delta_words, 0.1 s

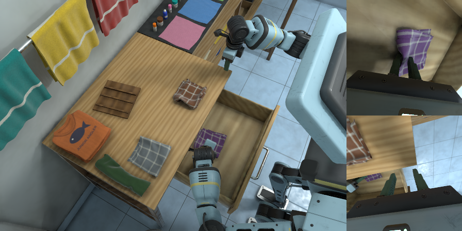R 235 917 762, 1 100 0, 48 0 88, 46. L 146 1159 448, 20 86 47, 44 -50 74, 20. Base. Camera 1811, -1 88 48, 100 2 0

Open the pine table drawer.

R right 0 L right 1 up 3 away 3 open 5
